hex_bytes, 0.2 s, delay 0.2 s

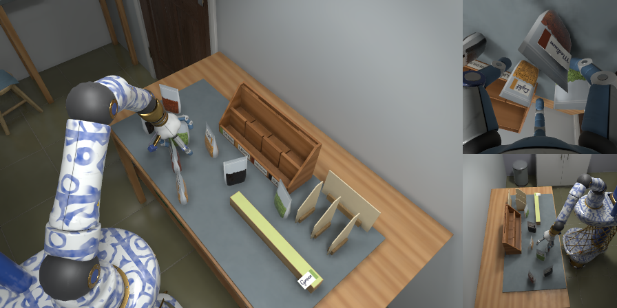R -177 954 796, 33 93 18, -51 2 86, 102, tips 0 -59 146, 51 30 147, -52 30 146. Base. Camera 1078, 0 79 61, 100 0 0

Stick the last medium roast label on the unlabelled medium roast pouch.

7F58218047977E6753479800800800800800800800800800800800800
